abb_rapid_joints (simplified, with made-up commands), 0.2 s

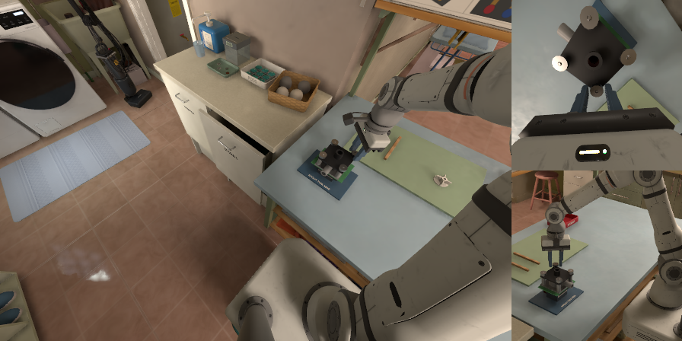R joints -27 17 110 0 53 -109, 481 215 131, 0 1 -100, 71 71 0, 31. Torso joints 489. Base. Camera -26 198 626, 38 37 -85, 69 -72 0
MoveAbsJ [-26.9,17.3,110.1,0.5,52.5,-108.5], v10, fine, tool0;
g_MoveTo 30.6;
Set_torso [489.1];
Set_base [0.0,0.0,0.0];

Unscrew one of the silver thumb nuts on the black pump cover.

MoveAbsJ [-26.9,17.4,110.0,0.4,52.8,-78.0], v10, fine, tool0;
Set_base [0.1,0.0,0.0];
